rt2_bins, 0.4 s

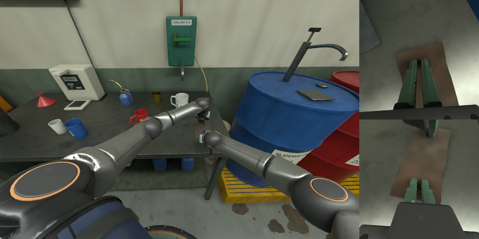R 568 207 877, 58 39 -72, 57 -82 1, 8. L 685 271 877, 45 10 -89, 26 -96 3, 8. Camera 109 49 1396, 63 45 -64, 58 -82 0

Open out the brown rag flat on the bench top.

0 128 128 129 127 129 130 238 128 129 129 128 127 128 240
